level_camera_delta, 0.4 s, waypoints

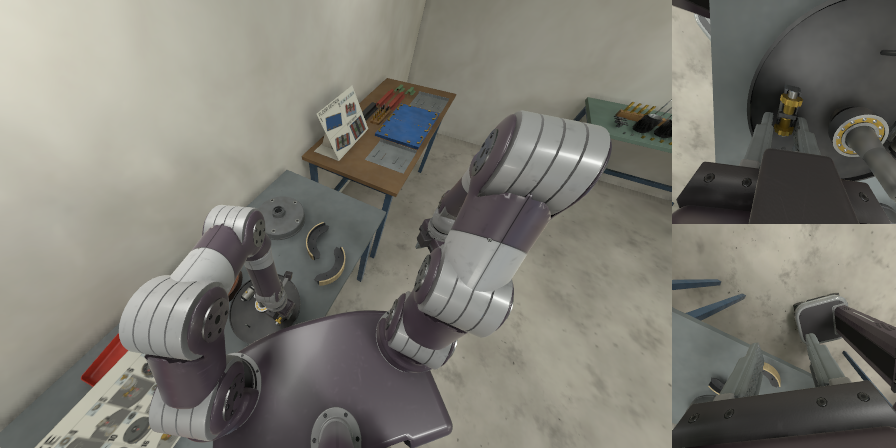R 269 601 326, 0 100 0, 17 0 -99, 54. L -186 838 221, 0 100 1, -88 0 47, 29. Base. Camera 912, 0 81 59, 100 0 0

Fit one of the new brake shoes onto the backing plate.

R500500500 L500495500500500500508 B500500500
